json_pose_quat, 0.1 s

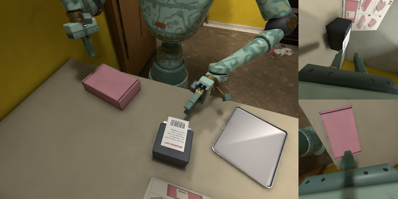R 493 -130 192, 17 20 -96, 98 -2 17, 0. L 474 312 103, 97 -16 -18, 18 -4 98, 34. Base. Camera 775 358 546, -48 -35 -81, -55 84 -3
{"right": {"position": [0.493, -0.130, 0.192], "rotation": [0.011, -0.700, -0.702, -0.134], "gripper": 0.000}, "left": {"position": [0.474, 0.312, 0.103], "rotation": [0.485, 0.589, 0.494, 0.418], "gripper": 0.034}, "base": [0.000, 0.000, 0.000]}

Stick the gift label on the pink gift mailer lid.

{"left": {"position": [0.477, 0.311, 0.101], "rotation": [0.486, 0.588, 0.493, 0.419]}}
